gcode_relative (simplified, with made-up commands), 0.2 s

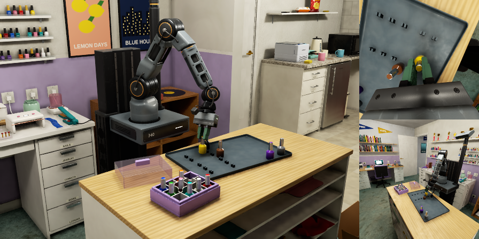R 425 51 90, 16 -39 -91, -92 -39 0, 15. Base. Camera 1461 -971 622, -72 62 -30, 65 76 0

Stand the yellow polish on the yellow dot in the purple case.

G91 G1 X1.9 Y-2.5 Z36.2 A0.0 B0.0 C0.0 S0.2
